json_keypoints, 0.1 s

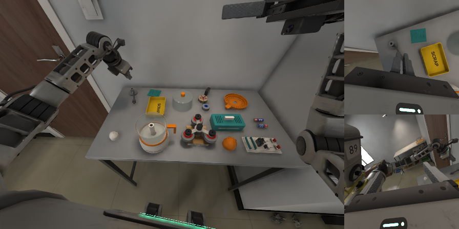R 364 -61 1297, -22 97 -7, 94 20 -28, 110. L 619 324 995, 48 -2 -88, -37 -91 -18, 8. Base. Head 9 49. Camera 117 12 1316, 65 10 -75, 16 -99 0
{"right": {"points": [390.5, -177.7, 1304.9, 302.6, -73.7, 1314.6, 424.9, -48.3, 1278.5]}, "left": {"points": [561.0, 326.7, 1099.7, 613.7, 311.3, 992.1, 623.9, 336.5, 997.0]}, "base": [0.0, 0.0, 0.000], "head": [0.157, 0.855]}

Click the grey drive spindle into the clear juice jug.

{"right": {"points": [390.5, -177.7, 1304.9, 302.7, -73.7, 1314.6, 424.9, -48.3, 1278.5]}, "left": {"points": [559.8, 323.8, 1093.8, 608.9, 312.0, 984.0, 622.7, 336.2, 991.4]}}
